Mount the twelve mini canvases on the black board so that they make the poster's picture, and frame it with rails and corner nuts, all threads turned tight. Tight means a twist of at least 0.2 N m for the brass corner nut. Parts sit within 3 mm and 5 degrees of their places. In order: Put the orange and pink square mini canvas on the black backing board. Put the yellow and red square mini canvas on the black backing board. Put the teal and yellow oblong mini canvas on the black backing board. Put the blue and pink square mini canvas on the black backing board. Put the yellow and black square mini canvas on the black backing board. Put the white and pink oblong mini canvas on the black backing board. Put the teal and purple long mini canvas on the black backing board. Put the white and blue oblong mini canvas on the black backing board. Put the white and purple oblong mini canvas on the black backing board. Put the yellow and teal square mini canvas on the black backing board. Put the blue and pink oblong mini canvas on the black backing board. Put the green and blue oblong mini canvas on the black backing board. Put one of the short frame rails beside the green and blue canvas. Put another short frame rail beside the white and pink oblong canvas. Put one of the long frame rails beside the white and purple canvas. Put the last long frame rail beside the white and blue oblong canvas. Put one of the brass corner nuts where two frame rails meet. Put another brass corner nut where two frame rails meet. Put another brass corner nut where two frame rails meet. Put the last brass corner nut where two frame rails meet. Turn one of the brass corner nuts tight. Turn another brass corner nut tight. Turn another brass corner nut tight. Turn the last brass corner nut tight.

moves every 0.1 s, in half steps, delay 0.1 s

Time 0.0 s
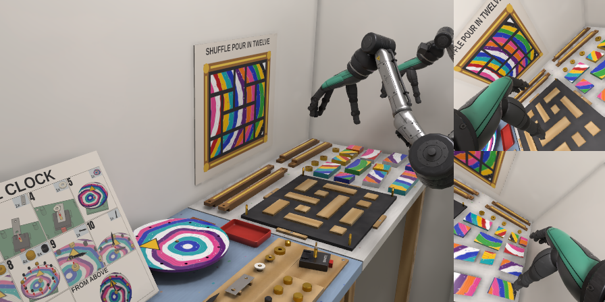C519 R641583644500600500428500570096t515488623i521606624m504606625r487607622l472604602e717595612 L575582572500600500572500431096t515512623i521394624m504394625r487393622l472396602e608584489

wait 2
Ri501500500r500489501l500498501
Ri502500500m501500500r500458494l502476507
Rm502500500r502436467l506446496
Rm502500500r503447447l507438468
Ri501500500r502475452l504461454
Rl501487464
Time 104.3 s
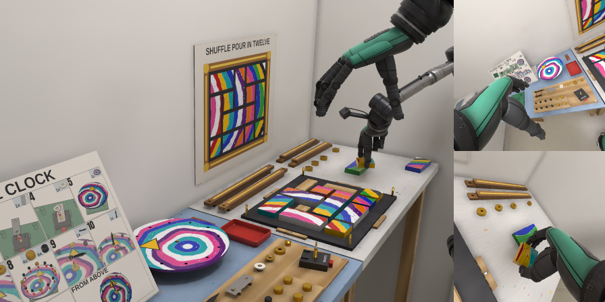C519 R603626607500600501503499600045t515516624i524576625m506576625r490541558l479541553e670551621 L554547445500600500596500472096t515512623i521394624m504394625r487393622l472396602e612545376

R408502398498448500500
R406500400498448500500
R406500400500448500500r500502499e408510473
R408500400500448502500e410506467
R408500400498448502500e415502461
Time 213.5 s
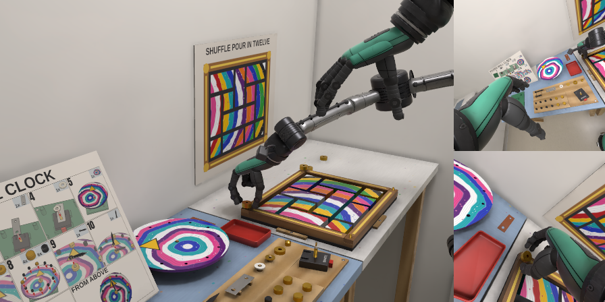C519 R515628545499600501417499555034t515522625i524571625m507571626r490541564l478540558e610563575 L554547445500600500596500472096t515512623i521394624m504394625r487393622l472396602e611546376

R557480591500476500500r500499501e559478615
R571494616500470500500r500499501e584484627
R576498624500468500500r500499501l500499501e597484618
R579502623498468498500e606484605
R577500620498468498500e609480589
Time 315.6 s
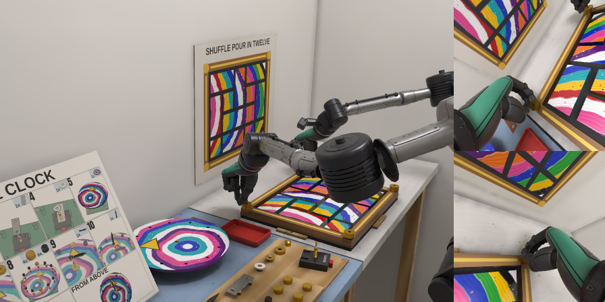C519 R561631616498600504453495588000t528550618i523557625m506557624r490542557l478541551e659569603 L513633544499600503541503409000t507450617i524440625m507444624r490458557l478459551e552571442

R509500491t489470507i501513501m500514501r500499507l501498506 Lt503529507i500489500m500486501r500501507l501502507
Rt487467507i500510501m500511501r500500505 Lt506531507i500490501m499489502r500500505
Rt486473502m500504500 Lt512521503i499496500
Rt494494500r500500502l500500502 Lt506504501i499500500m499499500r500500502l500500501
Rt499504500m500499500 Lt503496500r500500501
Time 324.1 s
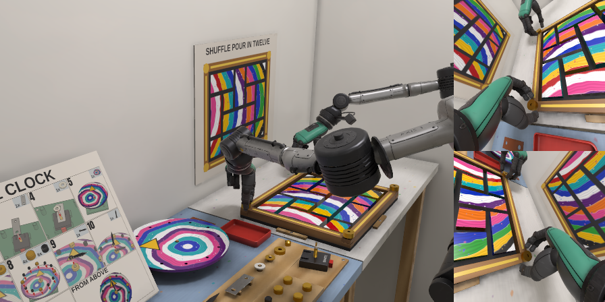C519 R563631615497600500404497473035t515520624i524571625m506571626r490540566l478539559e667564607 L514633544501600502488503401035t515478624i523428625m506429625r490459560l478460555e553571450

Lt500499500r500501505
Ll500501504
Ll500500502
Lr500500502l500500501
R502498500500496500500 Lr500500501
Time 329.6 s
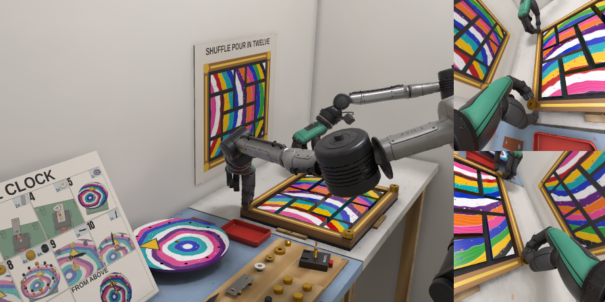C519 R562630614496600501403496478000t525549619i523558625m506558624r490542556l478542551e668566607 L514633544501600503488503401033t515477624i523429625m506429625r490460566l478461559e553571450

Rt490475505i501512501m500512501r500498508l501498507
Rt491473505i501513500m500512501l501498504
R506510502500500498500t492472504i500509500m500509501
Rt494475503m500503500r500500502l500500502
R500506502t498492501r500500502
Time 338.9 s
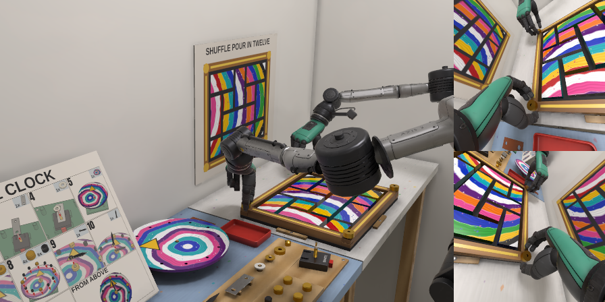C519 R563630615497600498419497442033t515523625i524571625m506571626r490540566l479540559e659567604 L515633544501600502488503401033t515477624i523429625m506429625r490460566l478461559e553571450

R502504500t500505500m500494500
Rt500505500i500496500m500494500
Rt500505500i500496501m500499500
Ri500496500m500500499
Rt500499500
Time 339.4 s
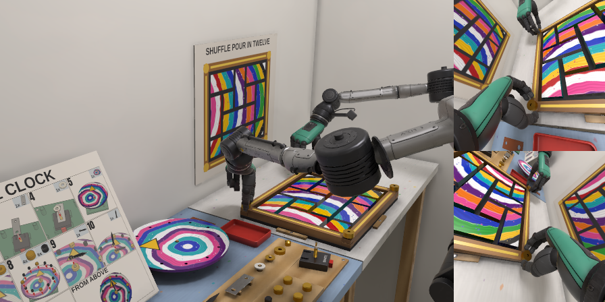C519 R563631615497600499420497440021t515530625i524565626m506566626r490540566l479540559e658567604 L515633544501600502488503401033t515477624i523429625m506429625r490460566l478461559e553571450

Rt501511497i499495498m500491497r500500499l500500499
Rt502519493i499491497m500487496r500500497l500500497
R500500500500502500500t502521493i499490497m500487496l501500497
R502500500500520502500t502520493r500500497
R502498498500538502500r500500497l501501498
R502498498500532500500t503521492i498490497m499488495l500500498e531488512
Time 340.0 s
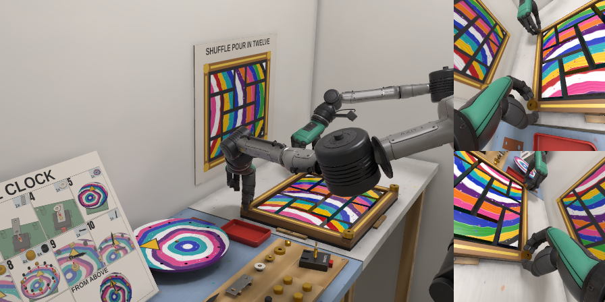C519 R563631615496600499413497450017t514532624i525563625m507565626r490540563l479540556e663567605 L515633544501600502488503401033t515477624i523429625m506429625r490460566l478461559e553571450

Rt505524491i497489496m499485494r500500497l500500498
Rt506526490i497488496m499483493r500500497l500500498
Rt507528489l500501498
Ri498488496r500501497l500501498
Rl500501498
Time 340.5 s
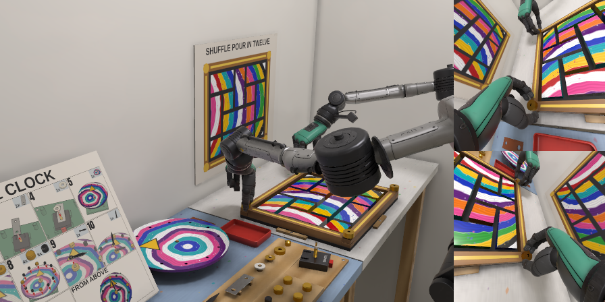C519 R563631615497600500411497455017t514532624i523563625m507565626r491541559l479541553e664566606 L515633544501600502488503401033t515477624i523429625m506429625r490460566l478461559e553571450

R500500502
R500500504r499501499l500501499
hold
Rt501526489i498488496r499501499
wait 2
R502500504502522500500
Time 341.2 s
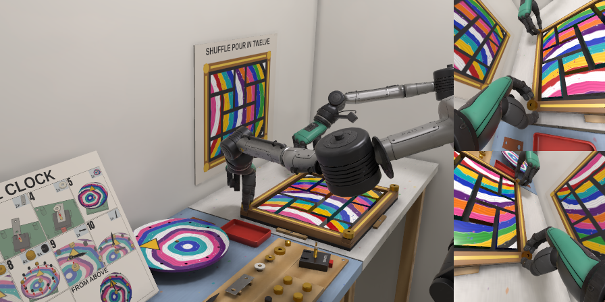C519 R563631615497600499411497455015t518533624i523563625m507564626r490542556l478542551e664566606 L515633544501600503488503401033t515477624i523429625m506429625r490460566l478461559e553571450

R502500504500540500500t499526489m499483492r500501499
R502500504500534500500
hold
hold
hold
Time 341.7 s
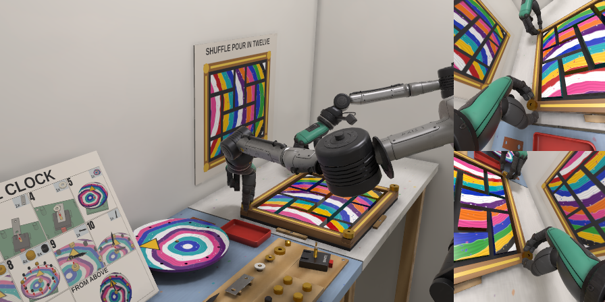C519 R564631614497600500404497473015t515534624i523562625m507566626r490543556l478542551e667564607 L515633544501600503488503401033t515477624i523429625m506429625r490460566l478461559e553571450

R499500508502522500500
R499500508502540500500
R499498508500534502500t504526489i498490496
R499498508500516502500m497480491
hold
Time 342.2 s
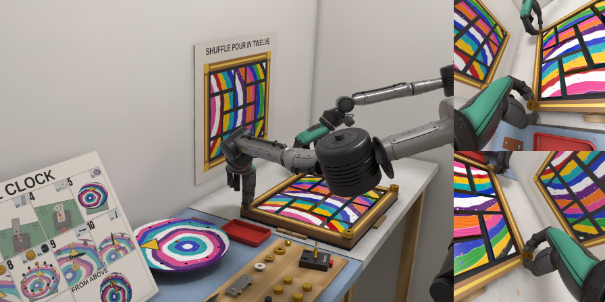C519 R564631614496600501400497492015t512533624i523560624m508566626r490543556l478542551e670563608 L515633544501600503488503401033t515477624i523429625m506429625r490460566l478461559e553571450

Rt508526489i499492497
R501498510502506500500
R501498510502524500500
R499498510500540500500e504486504
R499498508500532500500e502488504
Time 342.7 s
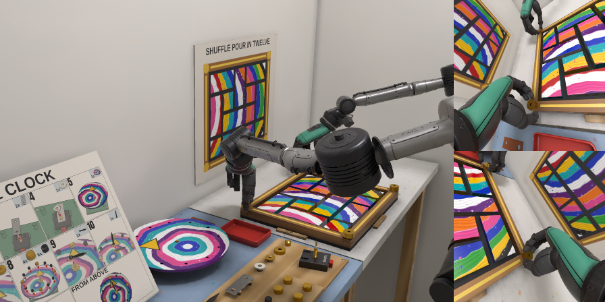C519 R564631615497600502400497502014t513534623i525561624m504565626r490543556l478542551e670561608 L515633544501600503488503401033t515477624i523429625m506429625r490460566l478461559e553571450

Rt508525489i496489496m501483492
hold
hold
R500498504500524500500
R500498504500542500500
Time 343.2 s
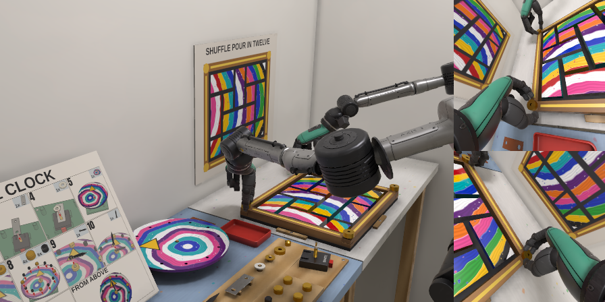C519 R563631615497600502401497512014t513534623i525562625m505564625r490543556l478542551e670561609 L515633544501600503488503401033t515477624i523429625m506429625r490460566l478461559e553571450

R500498506500536502500
Rt512526489
R501498508502506500500
Rt515527489
hold
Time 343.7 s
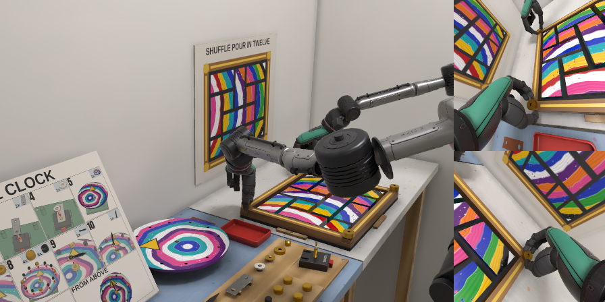C519 R563631615496600503405496530014t510533623i524561624m505565626r490543556l478542551e670562608 L515633544501600503488503401033t515477624i523429625m506429625r490460566l478461559e553571450

R501498508500506500500
R501498508500524500500
R502498506500540500500t516527489i497489496
R501498508500534500500
R500498500500516500500i497485495m500485493
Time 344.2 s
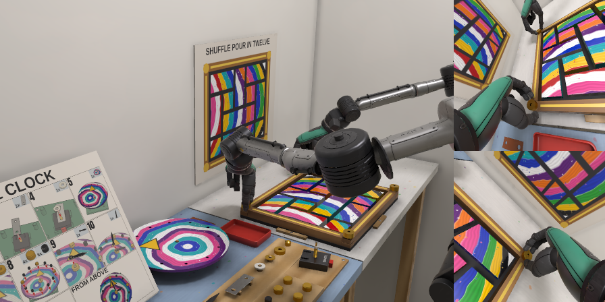C519 R564631616497600503411496546014t514533624i525565625m505560624r490543556l478542551e670563608 L515633544501600502488503401033t515477624i523429625m506429625r490460566l478461559e553571450

Ri496482493m501493497
hold
Rt508521492i497485495m500496498 L500496498
Rt503507498i499495499m500498499 L500482500
Rt500499500i501500500m499500500 L500466500
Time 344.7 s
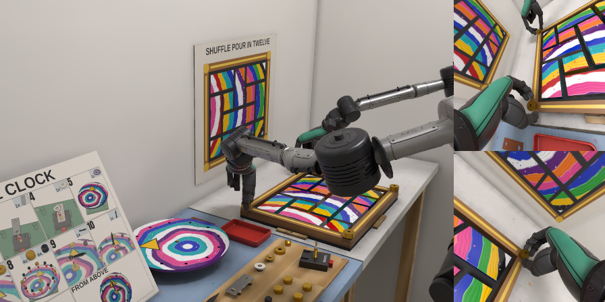C519 R564631617497600504413495549013t515533624i525566625m505557623r490543556l478542551e670563608 L515632544501600502488502401033t515477624i523429625m506429625r490460566l478461559e552571450

Rt500499500i500501500m500501500 L500458500
R496496494t501499500i500502500m500502500 L498462498e492478493
R496480496t501498500i500503500m500503500 L498476498
R496464496500500500500t501494500i500506500m500507501r500499501l500499501
R498458498t501490500i499506500m501512501r500499502l500500503
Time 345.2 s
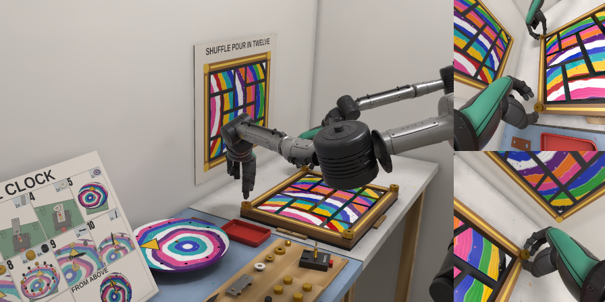C519 R563629616497600503413495549020t515530624i525569626m505560623r490543556l478542551e670562608 L514624544501600503488503401033t515477624i523429625m506429625r490460566l478461559e551567448

R500462498t500492501i499503500r500498506l500499504
R500476498t500496500i499500500m501506501r500499504l501497504
R500490500r500497504l501498505
Ri499499500m500501501r500498503l500500503
Rr500499503l500500503
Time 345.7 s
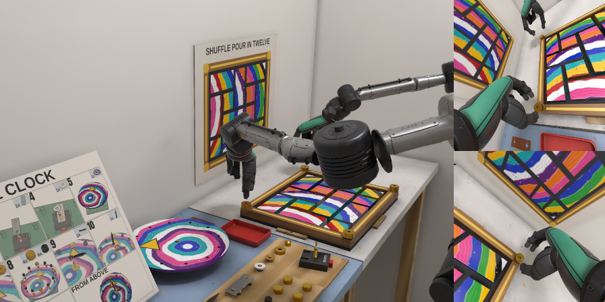C519 R563622616497600504413495549035t515522624i524572626m506571625r490540562l478539557e670560609 L515624544501600502488503401033t515477624i523429625m506429625r490460566l478461559e551567449

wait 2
R500500498r500501501l501500501
Rr500501501
Rr500501501
Rr500500501
Rr500500501
hold
B497498499
B490491498
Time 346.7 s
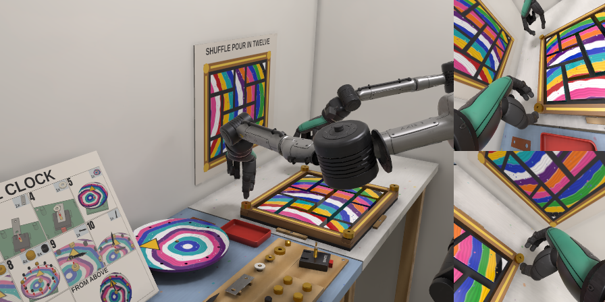C519 R563623616497600504413496549035t515522624i524572626m506572625r490540566l479539560e671560609 L515624544501600502488503401033t515477624i523429625m506429625r490460566l478461559e552567449

B480483498
R508496501 B472476497
B471475497
B475479497
B485488498
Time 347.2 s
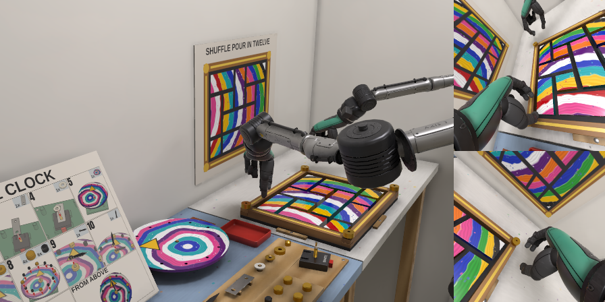C519 R580622618496600504414495550035t515522624i524572626m506572625r490540566l479539560e688560611 L531624548501600502487503401033t515477624i523429625m506429625r490460566l478461559e567567452

hold
hold
hold
hold
hold
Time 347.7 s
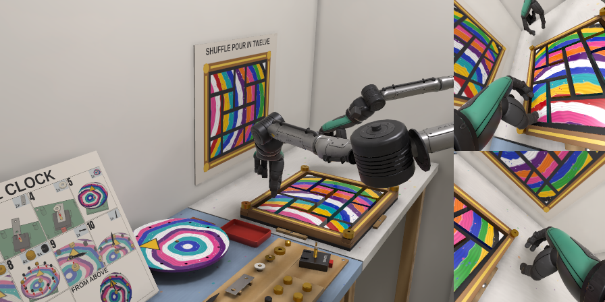C519 R582623619497600504414496550035t515522624i524572626m506572625r490540566l479539560e690560611 L532625548501600502487503401033t515477624i523429625m506429625r490460566l478461559e569567452

hold
hold
hold
hold
hold
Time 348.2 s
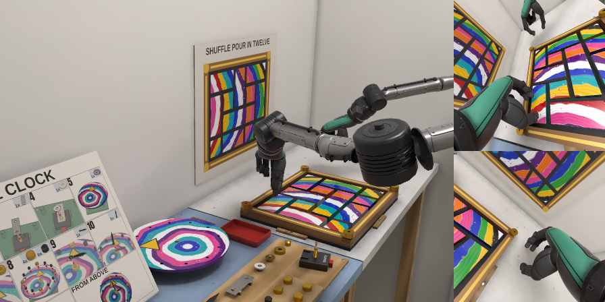C519 R583623619497600504414496550035t515522624i524572626m506572625r490540566l479539560e690560611 L533625548501600502487503401033t515477624i523429625m506429625r490460566l478461559e569567452

R511498491500476500500 L517498483500480500500t500501500i500499500m500499500
R518498481500450500500 L531500466500460500500
R524498476500434502500 L544500449500444500500
R526498474500430502500 L553500444500436500500
R528498476500426502500 L557500442500428500500
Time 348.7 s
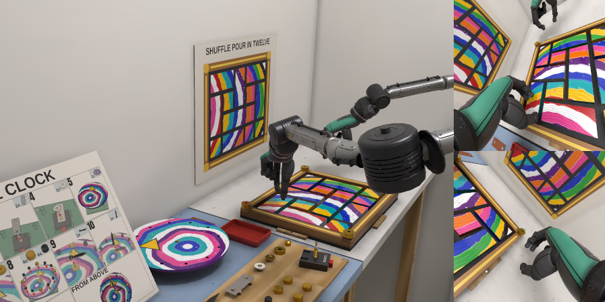C519 R586623615496600503402496518035t515522624i524572626m506572625r490540566l479539560e696558612 L539624541500600502516502401035t515478624i523428625m506428625r490460566l478461559e569565435

R526498476498424500500 L557500444500426498500
R526500476498422500500 L557500444500426498500
R524500474498420500500 L555500442500426500500
R524498472498420500500 L555500440500424500500
R524498470498420500500 L553498440500424500500
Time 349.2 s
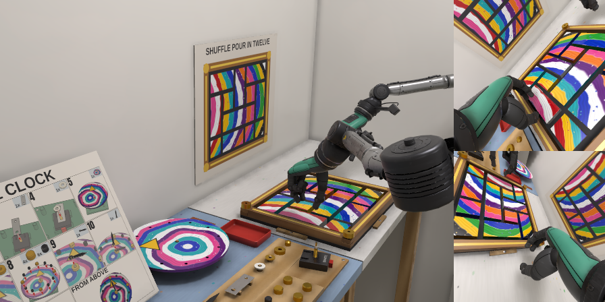C519 R593623608496600500413496452035t515522624i524572626m506572625r490540566l479539560e695561611 L554625526498600503572503431035t515478624i523428625m506428625r490460566l478461559e574567422

R526500470498420500500e462508495 L553498440498424500500e506518504
R526500470498420500500e452504494 L555500442498426500500
R524500470498420498500 L555500442498426500500
R526500470500420498500 L553504444496428500500
R524498470500420498500 L540514455496444500500
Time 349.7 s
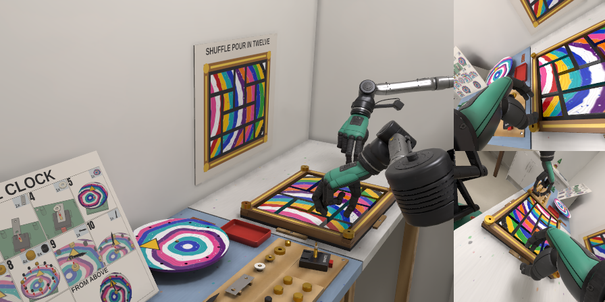C519 R599623600498600497464496407035t515522624i524572626m506572625r490540566l479539560e684563609 L568624511496600503599504489035t515478624i523428625m506428625r490460566l478461559e576574424

R526500470500420498500 L526524472496464500500
R526500470500420498500e449496486 L513522485496482498500
R526500470500420498500e455492486
R524498470500420498500e457496485
R527500468500420498500e463498485 L500500500
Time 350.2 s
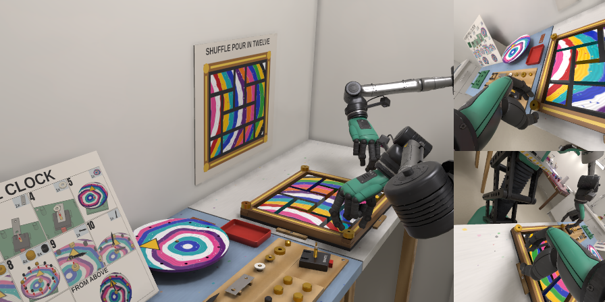C519 R606623593500600497533497405035t515522624i524572626m506572625r490540566l479539560e673562606 L572628506497600500599503512035t515478624i523428625m506428625r490460566l478461559e577578426

R526498470500420498500e469494488
R526500470500420498500e473492490
R527500468500420500500e474478494
R527498468502420500500e476460498
R526498470502420500500e476454498
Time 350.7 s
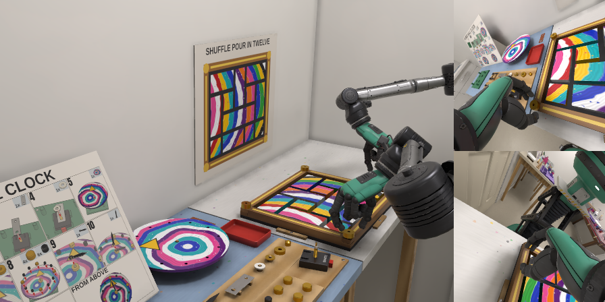C519 R612623585502600498586497449035t515522624i524572626m506572625r490540566l479539560e667557604 L572628506497600500599503512035t515478624i523428625m506428625r490460566l478461559e577578426

R526500470500422498500e474458494
R526498470500422498500e478454494
R526500472500424500500e484460495
R522512478500440500500
R515520485500460500500
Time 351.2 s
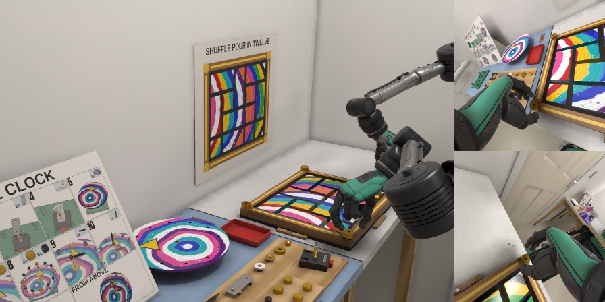C519 R619623578503600501599497515035t515522624i524572626m506572625r490540566l479539560e662548603 L572628505497600500599503512035t515478624i523428625m506428625r490460566l478461559e577577426

R509520493500480500500
R502510496
hold
hold
hold
